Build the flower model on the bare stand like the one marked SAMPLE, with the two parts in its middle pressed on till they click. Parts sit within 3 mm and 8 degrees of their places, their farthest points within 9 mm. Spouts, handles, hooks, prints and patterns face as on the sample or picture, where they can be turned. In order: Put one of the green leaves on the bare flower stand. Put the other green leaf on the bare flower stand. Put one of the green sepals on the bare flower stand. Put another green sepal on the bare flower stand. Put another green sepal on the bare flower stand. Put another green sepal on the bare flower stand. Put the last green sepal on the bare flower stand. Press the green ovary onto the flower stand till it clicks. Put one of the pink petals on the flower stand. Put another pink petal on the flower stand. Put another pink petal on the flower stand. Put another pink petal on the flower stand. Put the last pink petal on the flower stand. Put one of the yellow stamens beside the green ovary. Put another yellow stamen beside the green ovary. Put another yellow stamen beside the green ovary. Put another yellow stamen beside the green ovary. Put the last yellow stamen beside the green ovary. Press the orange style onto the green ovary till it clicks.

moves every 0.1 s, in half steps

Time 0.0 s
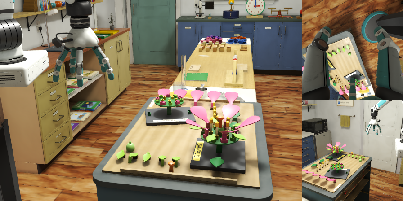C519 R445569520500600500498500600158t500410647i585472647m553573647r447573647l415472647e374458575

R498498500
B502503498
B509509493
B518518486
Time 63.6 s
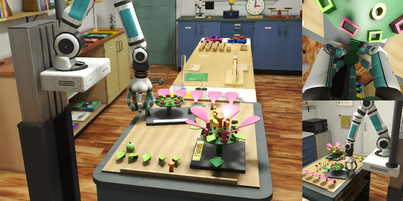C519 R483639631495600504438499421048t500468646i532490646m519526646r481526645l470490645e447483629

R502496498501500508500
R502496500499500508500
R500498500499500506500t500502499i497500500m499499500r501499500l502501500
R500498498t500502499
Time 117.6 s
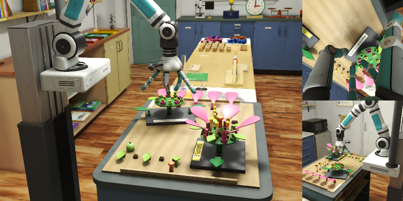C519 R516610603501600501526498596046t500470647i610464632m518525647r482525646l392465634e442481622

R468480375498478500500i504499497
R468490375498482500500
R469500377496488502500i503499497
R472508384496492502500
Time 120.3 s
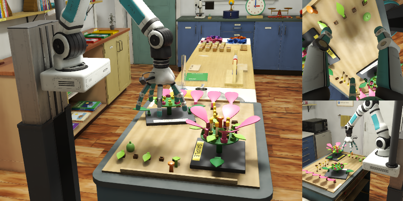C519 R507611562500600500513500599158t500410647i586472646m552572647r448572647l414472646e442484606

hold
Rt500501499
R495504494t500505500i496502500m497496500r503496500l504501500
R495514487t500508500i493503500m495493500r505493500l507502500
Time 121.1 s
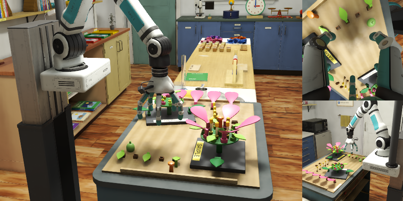C519 R505619555500600499512501599134t500424647i571477647m544560647r456560647l429477647e445487602

R493528471496498498500t500505500i489504500m494492500r506492500l511504500
R495528470496496498500t500506500i489504500m494491500r506491500l511503500
R495528470496496498500t500507500i489504500m494491500r506491500l511503500
R495528470494496497500t500508500i489503500m494491500r506491500l511503500
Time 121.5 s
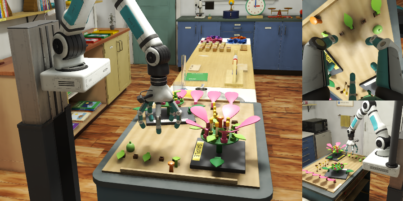C519 R504625548501600497510503599112t500432647i559481647m537550647r463550647l442481647e448490597

R497528470494494497500t500508500i489503500m493491500r507491500l511504500
R499526470494494497500t500508500i489503500m493491500r507491500l511504500
R499526468494494497500t500509500i489504500m493491500r507491500l511504500
R499526468492494497500t500509500i489504500m493491500r507491500l511504500
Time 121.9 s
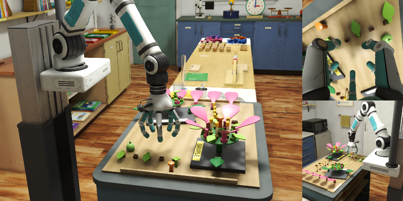C519 R505632541504600492505507600089t500442647i546485647m529540647r471540647l454485647e450493593

R499528470492494497500t500509500i488504500m493490500r507490500l512504500
R499528470494494497500t500510500i489504500m493490500r507490500l511503500
R499526470494494497500t500510500i495502500m496495500r504495500l505501500
R501526470494494497500t500511500i495501500m497496500r503495500l504501500
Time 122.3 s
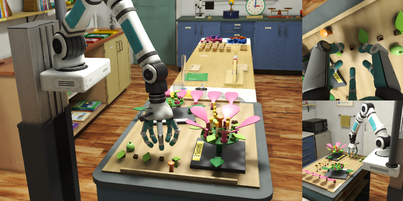C519 R505638534507599488501512599065t500454647i536489647m522530647r478531647l465488647e453498588

R503524470493494495500t500511500
R507522467493494495500t500503499i495501499m497496499r503496499l504502499
R515516468494494497500t500509497i487505495m491488495r509488495l514505495
R523510473494494497500t500503500i500501500m500500499r500500499l501500500
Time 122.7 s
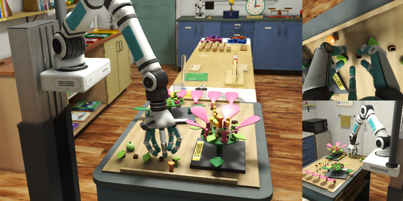C519 R508642527510598484497517599047t500464645i528491645m517523645r483523645l472491645e455502584

R528498479494496497500t500505499i496501499m498497499r503497499l504501499
R529490489t500500501i507498502m504506502r496506502l493498502
R524488495
hold
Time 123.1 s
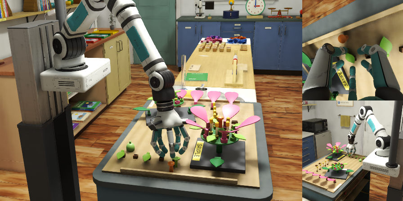C519 R514641525511598482495519598052t500465646i532490646m520527646r480527646l468490646e457504583

hold
hold
hold
R506502499
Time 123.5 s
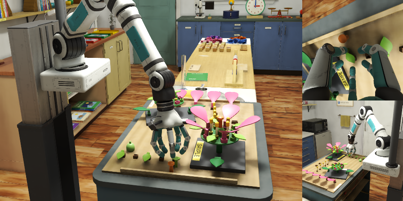C519 R514641525511598482496519598054t500465646i533489646m520528646r480528646l467489646e457504583

R512508497
R512514497
R510516495
R504518496
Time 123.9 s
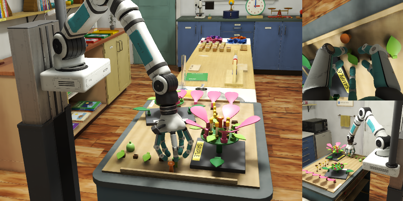C519 R516645524511598482495519598054t500465646i533489646m520528646r480528646l467489646e459507582

R502516498
R500508500
R498502500
R498498500
hold
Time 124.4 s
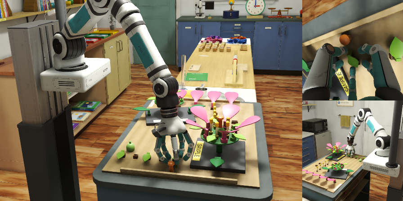C519 R517647523511598482496519598054t500465646i533489646m520528646r480528646l467489646e460509581

Rt500501500i499500500m499499500r501499500l501500500
Rt500505500i496501500m497496500r503496500l504501500
R498500500500498502500t500508500i492502500m495493500r505493500l507502500
R498500500502498502500t500510500i490503500m494491500r506491500l510503500
R498500500504500500500t500505500i495502500m497496500r503496500l505502500
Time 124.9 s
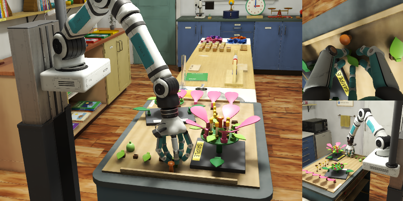C519 R517647523511598483495518598040t500471647i526492647m516521647r483523647l474492646e460509581

R498498500504500500500t500502498i498501498m498498498r502497497l503501498
R498500500504500500500t500502498i499500498m499499498r503495497l501500498
Rt500507498i495501498m496495498r506492497l505501498
R498498500502500500500r504494498l504501499
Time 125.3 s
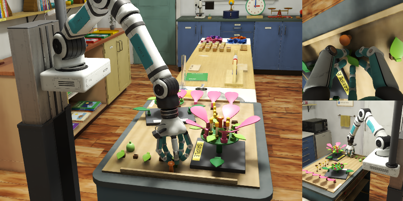C519 R517647523511598485495515599038t500472647i523492644m515520646r484522647l477492644e460510580

R498498500r505493498
Rt500506498
R498496500m497496498r504494497
R496492502r505493497
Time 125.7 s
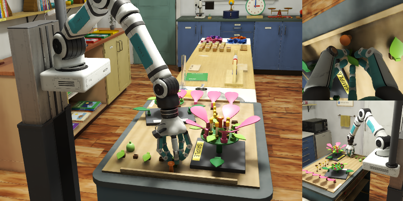C519 R517646523511598486495515599036t500473647i520493644m515520646r485520646l479493644e460510580

R492486503i501500501r504495498
R490480505t500504498m498497498r502499499l499500501
R489476507r502499499
R487478509
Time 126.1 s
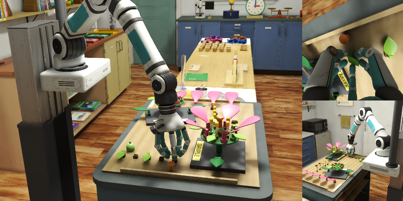C519 R515643524511598486495515599036t500473647i521493645m515521646r485520646l479493645e458507581

R491486507
R496494502
hold
hold
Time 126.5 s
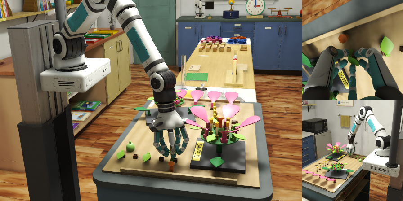C519 R514642525511598486495515599036t500473646i521493645m515521646r485520646l478493645e457505582

R492498517504510500500
R486496536506524501500
R485488550503534506500
R486482556497542510500
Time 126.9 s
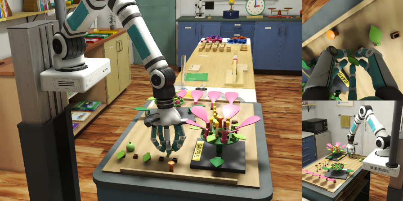C519 R511640532506599486513513598036t500473646i521493645m515521646r485520646l478493645e457503585

R486478558494544515500
R494474555488544521500
R501468550483542526500i501500500m499497499r502500500l499500500
R507466550480540524500
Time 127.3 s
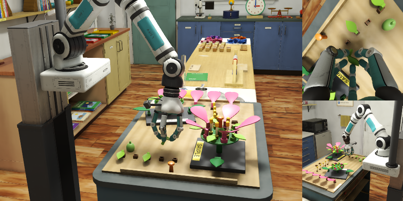C519 R510634544484596477540527588036t500473646i521493645m515521646r485521646l478493645e461500594

R509478565486538501500
R509494586493534473500
R503510584501522452500
R499522570504510441500
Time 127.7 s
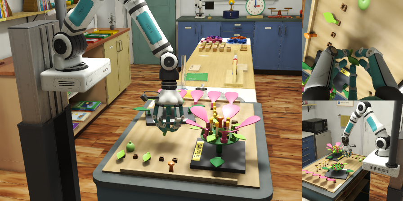C519 R512634560501597476562518576036t500474646i522493645m516521646r486521647l478493645e458494603

R497524551504504447500
R497516530504502465500
R498508514504500479500
R499506510502500484500
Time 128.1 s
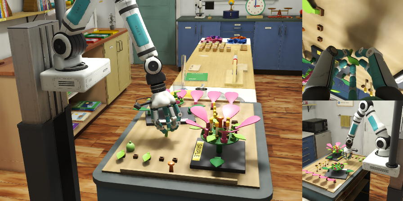C519 R513638566524595478565501576036t500474646i522493645m516521646r486521647l478493645e454490605

R497506512502500486500
hold
R496500502
hold
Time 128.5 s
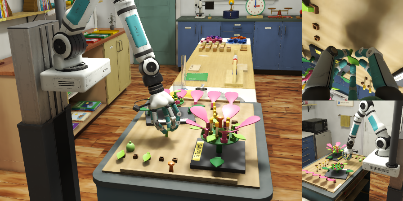C519 R513638568528594479565497576036t500474646i522493645m516521646r486521647l478493645e453490605

hold
hold
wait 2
R496500500
hold
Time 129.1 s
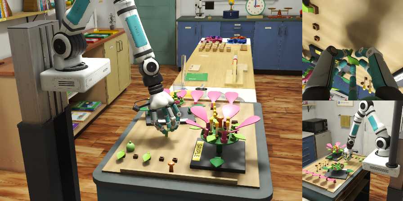C519 R513639568528594479565497576036t500474646i522493645m516521646r486521647l478493645e453490604

hold
R498498498
hold
R498498500
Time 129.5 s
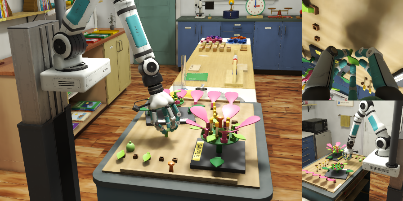C519 R513639568528594479566497576036t500474646i522493645m516521646r486521647l478493645e453490604

R503494514496508504500
R509490531493520513500
R520482554492534523500
R526476578491548533500
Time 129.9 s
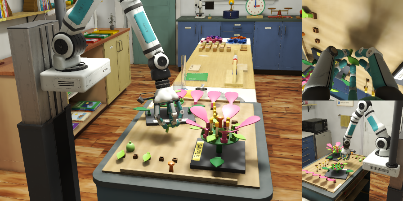C519 R515636576512595471578510562036t500474646i522493645m516521646r486521647l478493645e456490611

R532470593492554535500
R533468599493556533500
R533466597493554529500
R532466595492550521500
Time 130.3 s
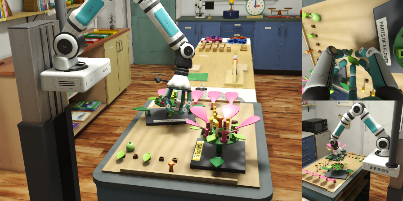C519 R522629597477592467591532525036t500474646i522493645m516521646r486521647l477493645e466495623

R532464593491542507500
R532462589485536492500
R531462587481530470500
R531466587477526452500
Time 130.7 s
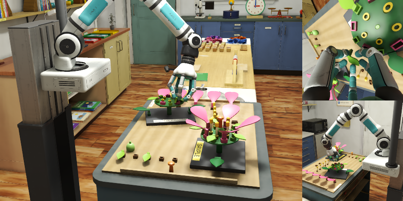C519 R529621616480590462598521497036t500474646i522493645m516521646r486521647l477493645e468497633

R529474581487528451500
R526484572501532458500
R519500544507526471500
R508512519505514487500
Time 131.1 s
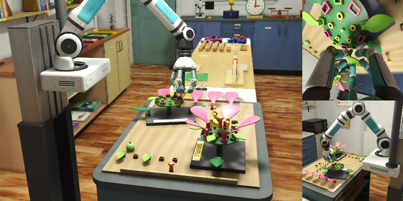C519 R535620630496593462597495478036t500474646i522493645m516521646r486521647l477493645e463493639

R500514504
R498504500502500498500
hold
hold
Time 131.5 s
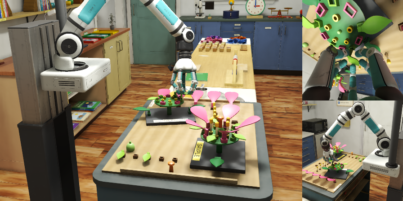C519 R535621630497593463597494477036t500474646i522493645m516521646r486521647l477493645e463493640

hold
hold
hold
R498498496
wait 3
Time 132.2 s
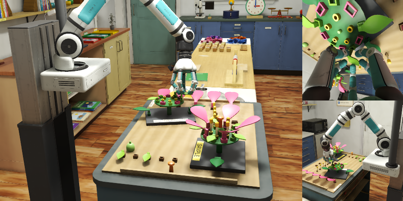C519 R535621630497593463597494477036t500474646i522493645m516521646r486521647l477493645e463493639

R498500500498500500500
R498504500496500500500
R500504500496498500500
R498504498
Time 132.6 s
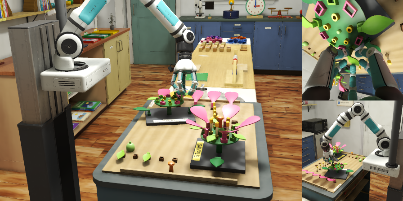C519 R535622630497592461597494478036t500474646i522493645m516521646r486521647l477493645e464494640

R498504498500500500500
R498504498
R498504498
R498504498
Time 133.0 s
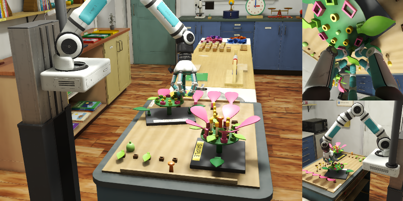C519 R535623630497592461597494478036t500474646i522493645m516521646r486521647l477493645e465495640

hold
hold
hold
R496502500m496494498r501498499l501500500
R496504500
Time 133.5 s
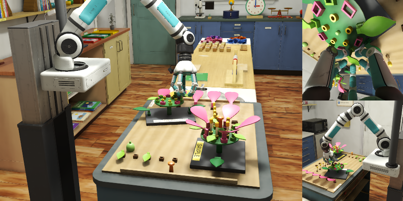C519 R535624630497592461597494478036t500474646i522493645m516521646r486521647l478493645e465495640

R496506498
R498506498m497495498
R498506498
R498504498
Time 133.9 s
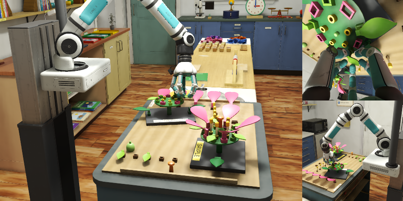C519 R535625630497592461597494478035t500474646i522493645m515520647r485521647l478493645e466496641

hold
hold
R496500498
hold
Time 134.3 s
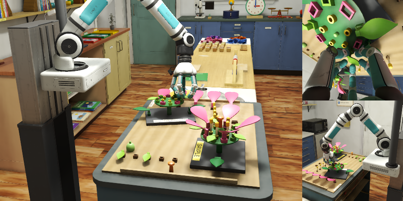C519 R535626630497592461597494478036t500474646i522493645m515520647r485521647l478493645e466496641

R498500498
R498500498
R498502498
hold
